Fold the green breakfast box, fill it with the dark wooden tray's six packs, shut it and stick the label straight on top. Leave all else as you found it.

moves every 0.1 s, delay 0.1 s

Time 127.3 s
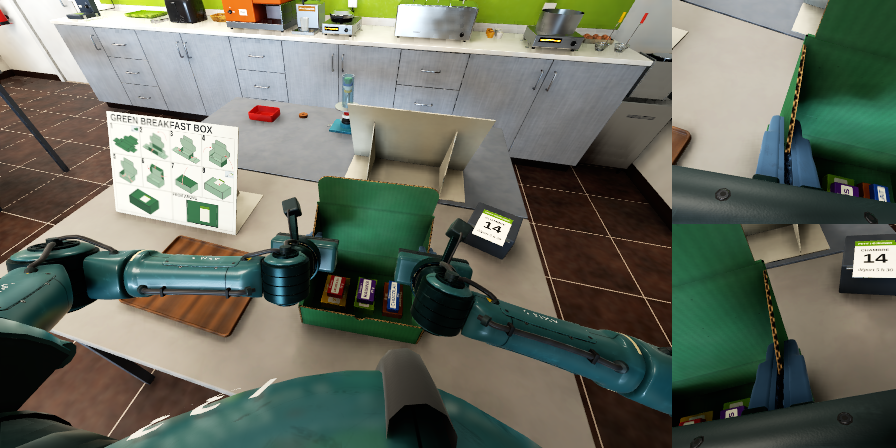C545 R545612333523548585596501474003e604589262 L492612346511548587599499487003e410583298 E512545

R495513487514498496500e498513487 L501509486515503497500
R495514488514498496500e498512488 L501510487515502497500
R495514488514498496500 L501511487515502498500
R495515488514498496500 L502512488515502498500
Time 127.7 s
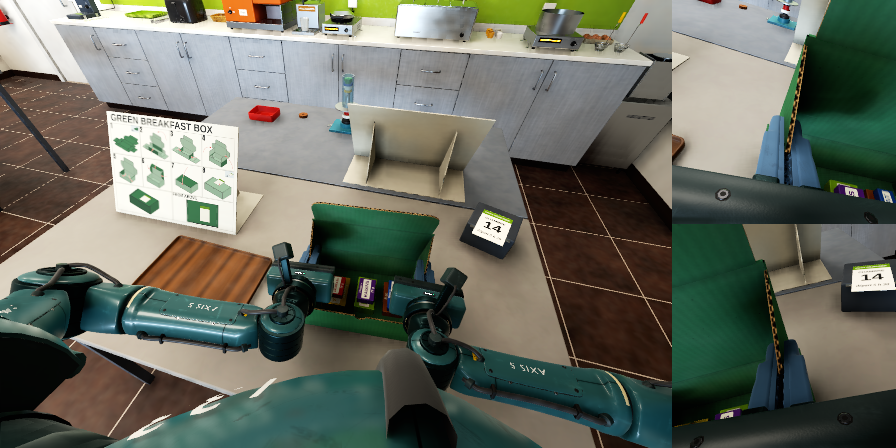C545 R545615329524524594597504474003e603594257 L491616341513524596599498487003e409589292 E512545

R495516488514499496500 L502513489515502497500e505512491
R494516489514499495500 L502513489515502498500e506511493
R494515491513498495500 L502513490514502498500e507511493
R495511494507498497500 L502509493508502499500
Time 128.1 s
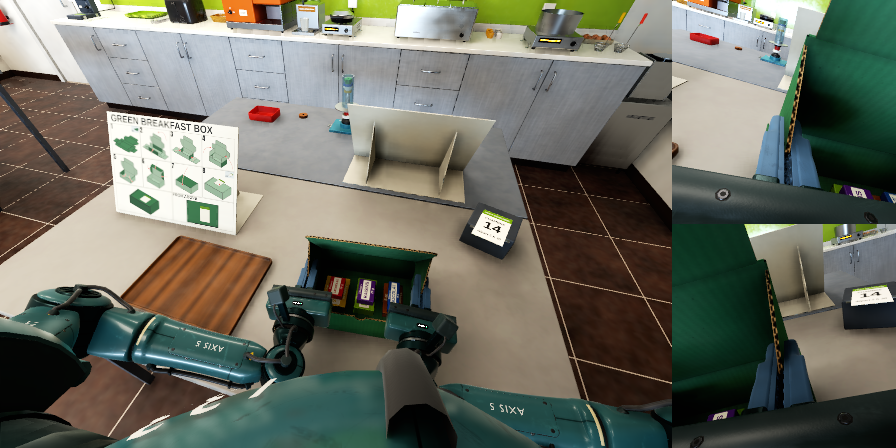C545 R544621324525499597597505475003e600599254 L490621336514499599599496486003e411595289 E512545

R496506497501498498504
L504502498499502501500
hold
R496503499498499499500
hold
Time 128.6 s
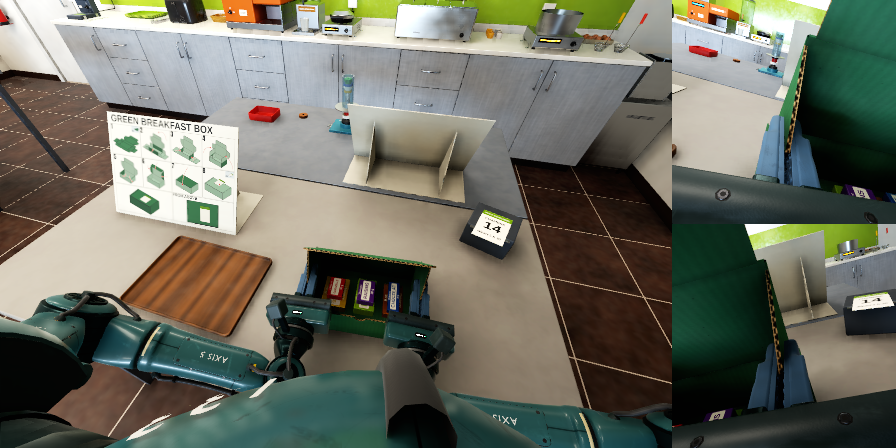C545 R544621324525496597597505475003e599600253 L490622336514496599599496486003e412595288 E512545

hold
L504501499499502501513
hold
hold
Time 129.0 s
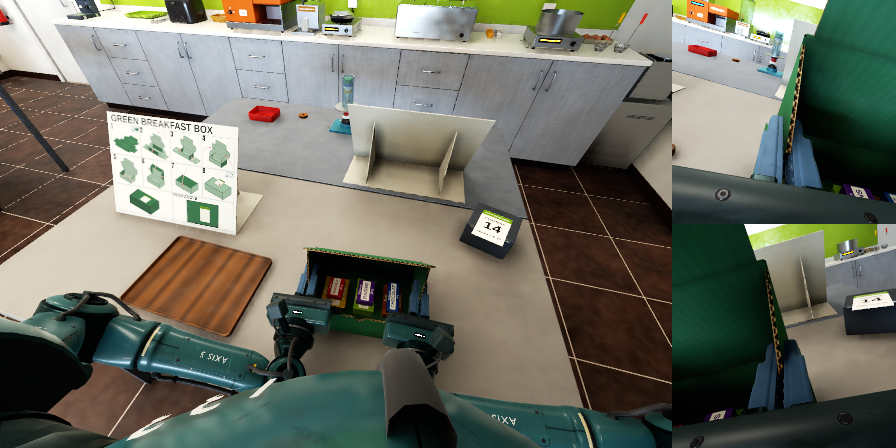C545 R543621324524496597597505476003e599600253 L491622336515497599599496485015e412596288 E512545

hold
L499501499500500501504
L497501488
L495501475500500501503
